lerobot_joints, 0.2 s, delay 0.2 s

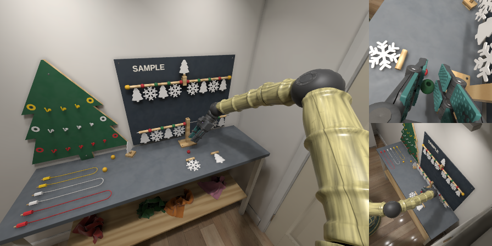R joints 119 26 30 76 -2 -58 72, 872 -147 112, -12 61 -79, 96 26 5, 22. Torso joints 560. Base. Head -6 30. Camera 140 -11 654, 86 -9 -50, -10 -99 0
{"j1.pos": 118.6, "j2.pos": 25.6, "j3.pos": 30.3, "j4.pos": 76.3, "j5.pos": -1.8, "j6.pos": -57.9, "j7.pos": 72.3, "grip.pos": 20, "t1.pos": 560.3, "forward.pos": 0.0, "left.pos": 0.0, "turn_left.pos": 0.0, "pan.pos": -6.0, "tilt.pos": 30.2}

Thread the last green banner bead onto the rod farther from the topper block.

{"j1.pos": 128.0, "j2.pos": 21.7, "j3.pos": 17.7, "j4.pos": 77.6, "j5.pos": -11.1, "j6.pos": -51.1, "j7.pos": 76.5, "grip.pos": 17, "t1.pos": 559.9, "forward.pos": -0.1, "left.pos": 0.0, "turn_left.pos": 0.0, "pan.pos": -6.1, "tilt.pos": 30.2}
